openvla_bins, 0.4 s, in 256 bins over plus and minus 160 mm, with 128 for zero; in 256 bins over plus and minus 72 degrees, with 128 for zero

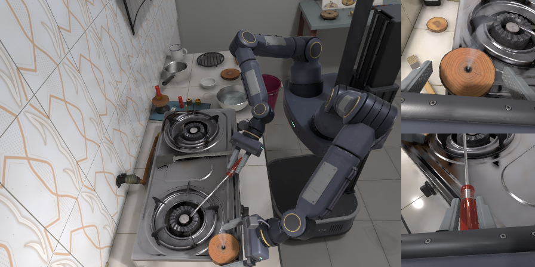R 120 123 1013, -47 88 -2, -76 -39 52, 25. L 76 324 814, -75 44 49, 6 -70 71, 110. Base. Camera 932, -11 -72 -69

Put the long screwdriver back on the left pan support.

129 132 132 128 128 128 0 123 131 131 128 128 128 255 128 128 128
